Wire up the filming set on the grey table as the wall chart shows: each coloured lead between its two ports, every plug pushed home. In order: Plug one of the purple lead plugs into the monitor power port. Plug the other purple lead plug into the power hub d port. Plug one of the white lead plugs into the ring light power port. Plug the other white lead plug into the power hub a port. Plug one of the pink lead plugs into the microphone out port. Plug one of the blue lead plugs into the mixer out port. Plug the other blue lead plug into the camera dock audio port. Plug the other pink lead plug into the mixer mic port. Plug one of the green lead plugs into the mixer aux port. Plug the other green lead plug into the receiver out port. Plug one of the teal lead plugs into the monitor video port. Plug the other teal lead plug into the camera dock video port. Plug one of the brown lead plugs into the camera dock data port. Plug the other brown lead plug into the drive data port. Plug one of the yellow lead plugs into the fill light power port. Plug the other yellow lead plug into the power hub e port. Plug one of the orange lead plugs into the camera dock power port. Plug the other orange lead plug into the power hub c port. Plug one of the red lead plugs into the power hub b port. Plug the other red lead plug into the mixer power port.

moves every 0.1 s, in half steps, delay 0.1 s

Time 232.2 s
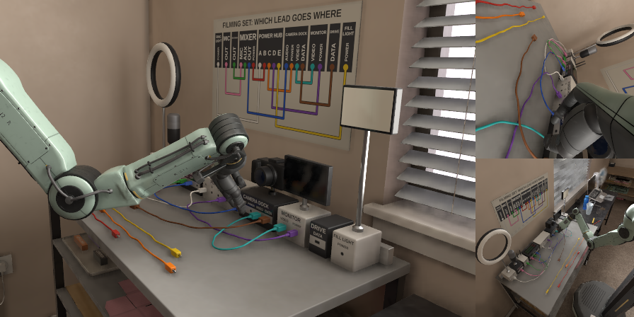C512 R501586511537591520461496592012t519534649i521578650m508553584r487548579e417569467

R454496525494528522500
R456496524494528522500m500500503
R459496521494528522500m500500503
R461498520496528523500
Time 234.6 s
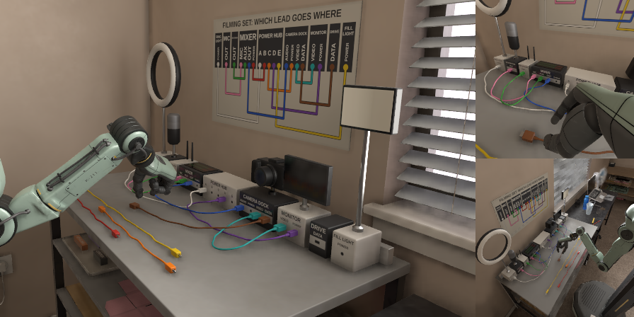C512 R439588536464586536575503566012t519534649i521577650m508552589r487548580e371585466

R494502502
R500500500
hold
R498500501
R491510510
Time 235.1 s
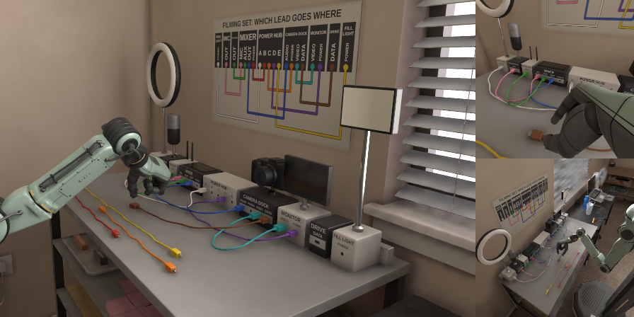C512 R436588538464585537575503566012t519534649i521577650m508552589r487548580e369585465

R482520520
R478526521500502500500
R480526521
R486526514
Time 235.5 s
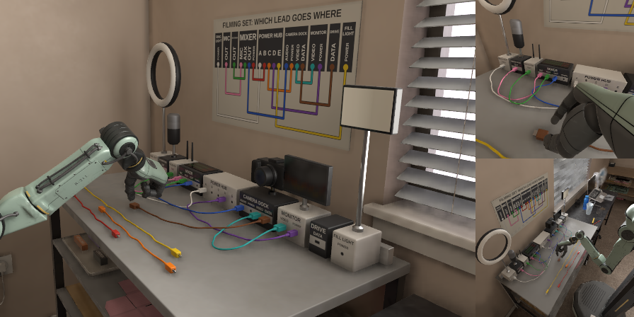C512 R433592541464585537575503566012t519534649i521577650m508552589r487548580e365585464

R492526507
R497522503
R500516500
hold
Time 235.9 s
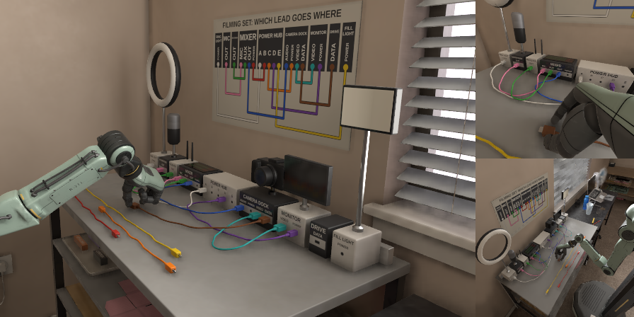C512 R431597543464585538575503566012t519534649i521577650m508552589r487548580e362585462

hold
R500500500
hold
hold
R500502500
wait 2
Rt500504500i500496500
Rt500505500i500494500
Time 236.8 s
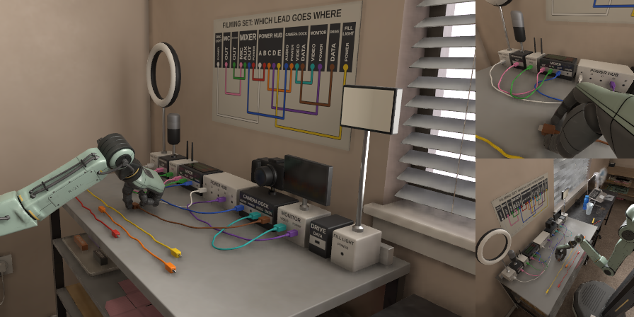C512 R431599543464585538576503565012t519534649i521577650m508552589r487548580e362585462

Rt500505500i501494500
Rt500502500i501495500
Rt500505499i501493498m500500499r500500499
Rt501510497i502489496m500500496r500500497
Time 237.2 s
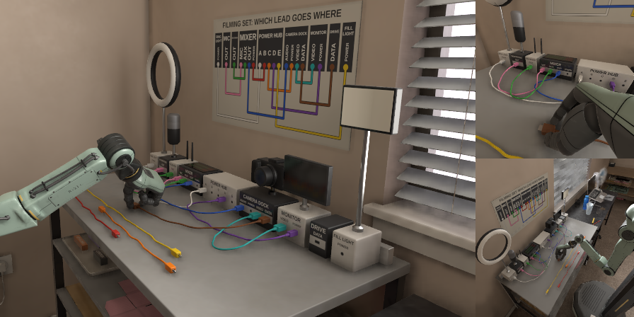C512 R431598543464585538576503565007t519537649i521574651m508552589r487548580e362585462

Rt501515495i502485494r500500496
Ri502486495m500500496r500500496
R500502500t501514496i501488496m500500496r500500496
Rt501509498i501493498m500500496r500500497
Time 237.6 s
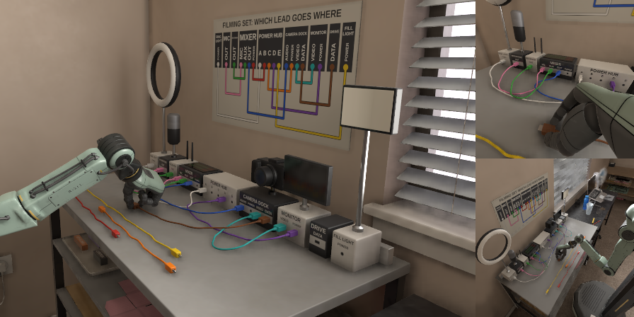C512 R431599543464585538576503565005t520538649i521572650m508553585r487548576e362585462

Rt501508498m500500496r500500497
Rt501510498i502491498m500500496r500501497
Rt501511497i502490497m500500496r500501497
R500494500t501513496i502488496m500500497r500501497
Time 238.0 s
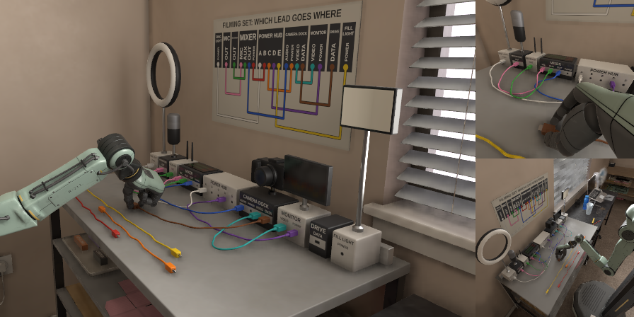C512 R431599543464585538576503565006t520538649i521572650m508553580r487548572e362585462

R500480500t501515496i502486496m500501497r500501498
R507462495500502500500t501510497i501490497r500501498
R518446486500508500500t501507498i501493498r500502499
R536442471500514500500
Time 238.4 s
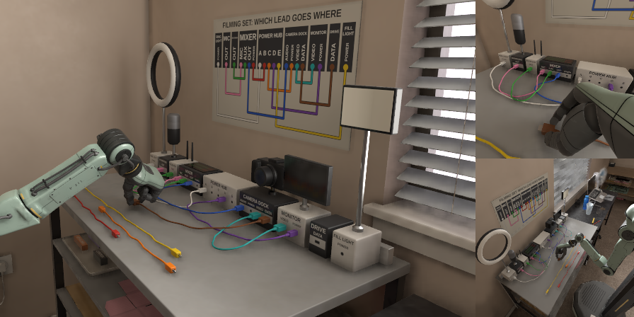C512 R431594543464585538576503565005t520539649i522572650m508554576r487550569e363585463

R554450453500522500500t501508498i501492498m500500501
R567466441500528500500t501510498i501491498
R572486433500530500500t501511497i501489497m500501500
R573498428498532501500t501512497i501488496m500500499
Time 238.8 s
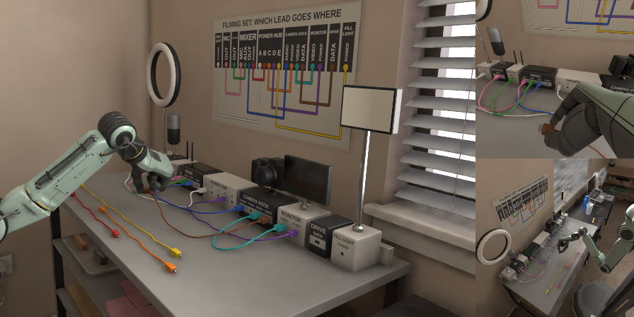C512 R443584533471585544586503552006t520538649i522573651m508554577r487551568e369585465

R573502430498536501500t502513496i502486495
R570502433498536501500t502515496i503485495r499500499
R567502435497536499500
R565502436499538498500t501515496
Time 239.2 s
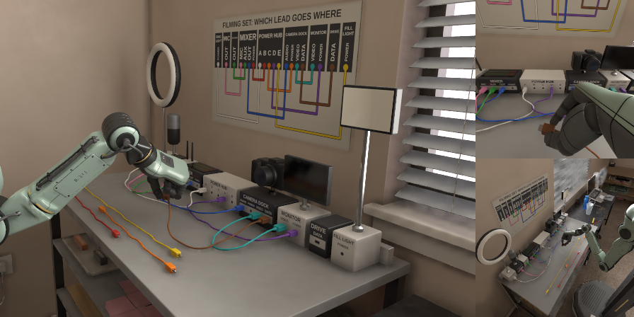C512 R459583518482585550596504528005t520539649i521572650m508554576r487552568e372585464

R567502437499536498500
R571500435497534499500
R574500432497534499500
R576502431499536498500
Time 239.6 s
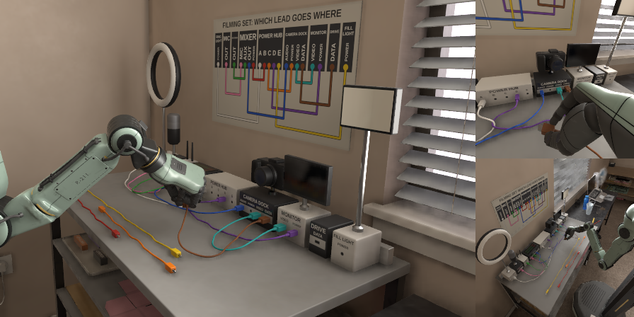C512 R477583502498585552600504498005t520539649i522572650m508554576r486551567e377584463

R575502434499536498500
R572502437497538499500
R572502442498538501500
R569502447497538499500
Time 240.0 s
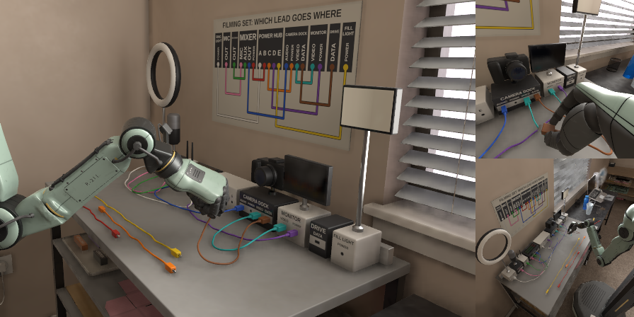C512 R491584489510585551597504474005t520539649i522572650m508554576r486551567e383583462

R564504451497538499500
R562504456499538498500
R562502460499536498500
R560504466497536499500
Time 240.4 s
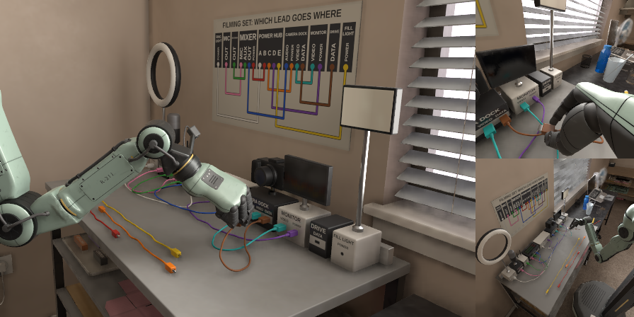C512 R506584477524585547586504448005t520539649i522572650m508554576r486551567e391581462

R559504470497538499500
R568506471497536499500
R583508469497534499500t502515496
R588516478497530499500
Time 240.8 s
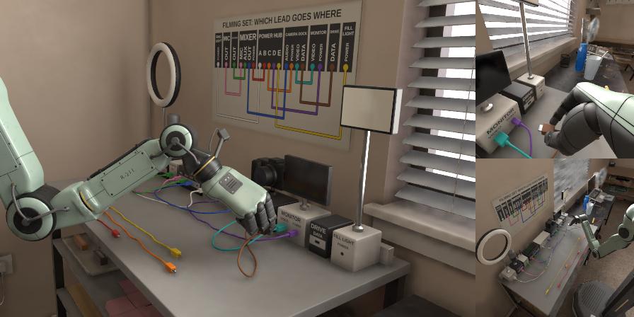C512 R521585469536585538569504427005t520539649i522572650m508554576r486551567e401578464

R583526497499526498500
R565530513499518498500
R545528521497510499500
R524520518
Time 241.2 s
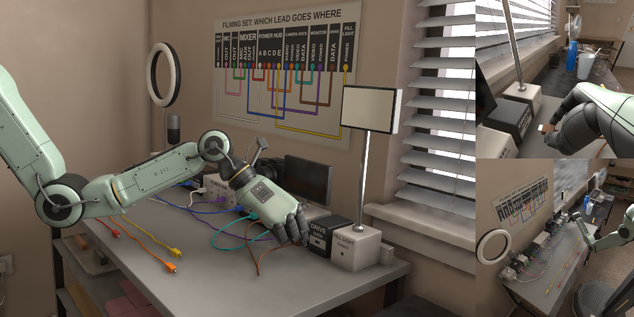C512 R539590467542585531554504416005t520539649i522572650m508554576r486551567e414571466

R510508509
R501502504500500500500t503513496i501488496
Rt502508498i500492498
Rt502507498i500494498r500500501
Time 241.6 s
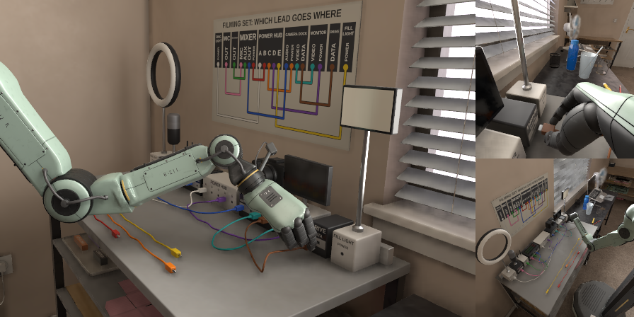C512 R542592469543586529552503415005t521539649i522572650m508554576r486551567e416569468

Rm500500501
Ri501493498
Rt500508498i501491498m500500502r501500501
Rt501512497i502487497m500500501
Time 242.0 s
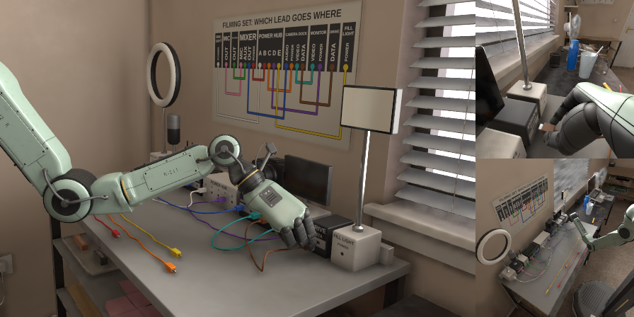C512 R542592469543586529552503415006t521539649i521573650m508554576r486551568e416569468

Ri502486496m500500499
Rt500513497r500500499
Rt500513496
hold
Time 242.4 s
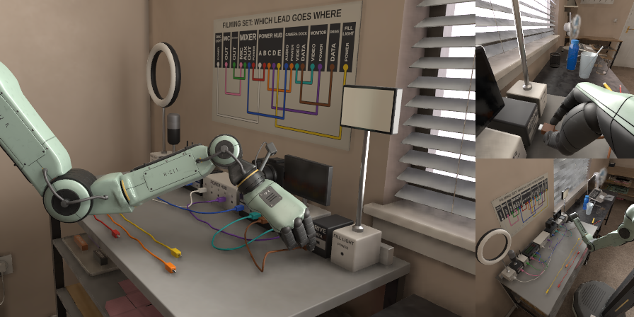C512 R542592469543586529552503415005t521539649i521572651m508554576r487551569e416569468

hold
R503500501500498500500
R508500503499496498500
R509498505499496498500
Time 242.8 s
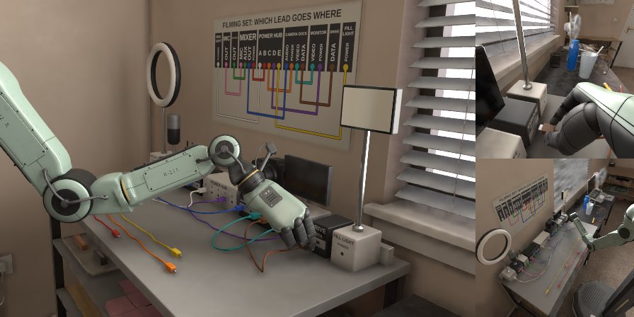C512 R542592469543586530553503415005t521539649i521572651m508554576r487551568e417569468

R509498505
R509498507502498499500
R510500509
R509500507
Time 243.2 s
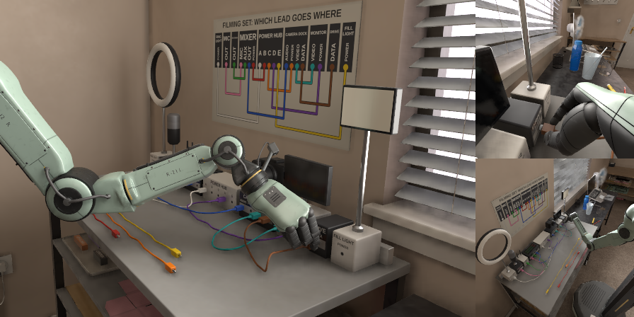C512 R544592470542585531555503416005t521539649i521572651m508554576r487551568e418568468

R507500508t502515496i503484495
R507500508t503518494i503481493
Rt504520493i504478492
Rt505523493i504476491
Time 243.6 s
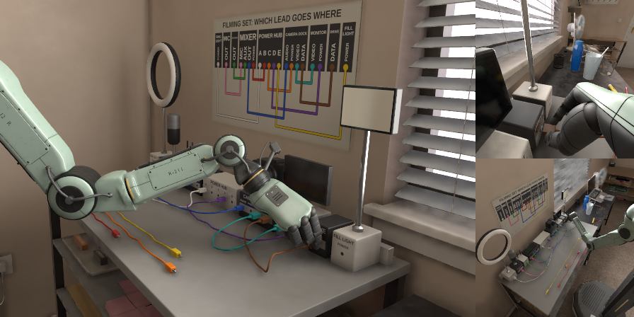C512 R545592471543585531555503416005t518540648i521572651m508554576r487551568e419568468

Rt506525491i505474489
Rt506528489i506470487
R503502507499504498500t506530488i506469486
R504504509499508498500i505468486
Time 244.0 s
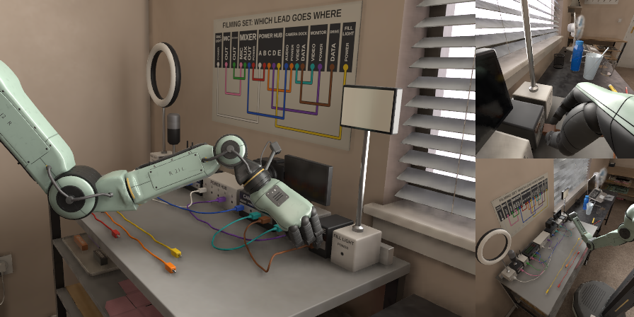C512 R545592471543585531555503416004t518540648i522572650m508554576r487551568e419568468

R504504509500508500500t507530488
R504504509500508500500
hold
hold
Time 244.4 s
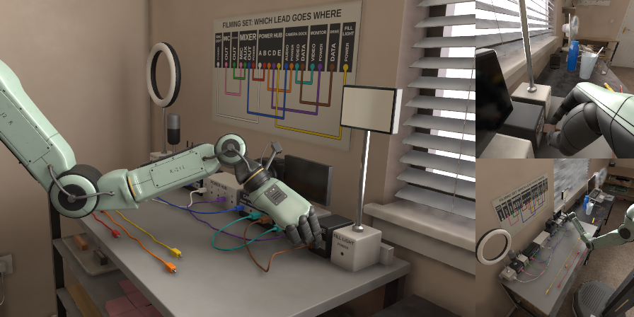C512 R545592471545585527549502413003t518541648i522572651m508554576r487551568e419567470

hold
R506504509502502499500
R507504512502504499500
R508504514502506499500
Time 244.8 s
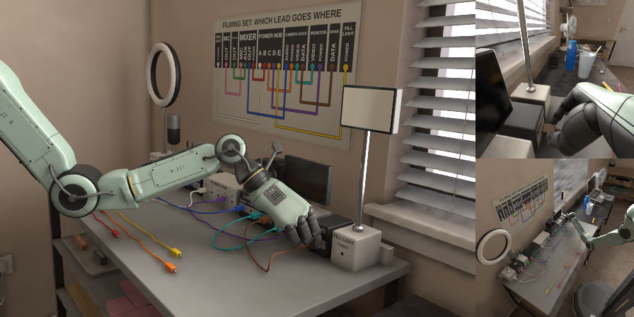C512 R545592471546585527547502412003t517541648i522572651m508554576r487551568e419567470

R508504514503508497500t509529489
R510506515503508497500
R510506515503506497500
R510504515501506497500
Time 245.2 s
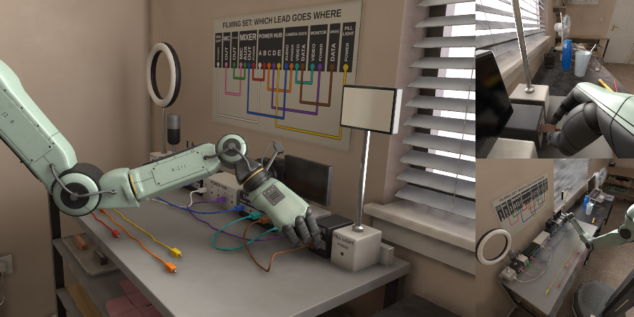C512 R546592472549583525541503409003t518541648i522573651m508554576r487551568e420567471

R510504513502506499500
Rt510529489
hold
hold
R507504508500492500500t511524492i504473489
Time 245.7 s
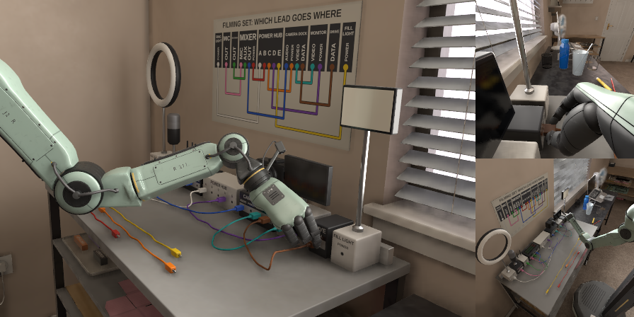C512 R546592473550583524539504408003t517541648i522573651m508554576r487551568e420566472

R505504502498486501500t511520493i503477491
R504502499498482501500t509517495i500479492
R503500497498482501500t507515495i497480492
R501500497t508514496i501483494
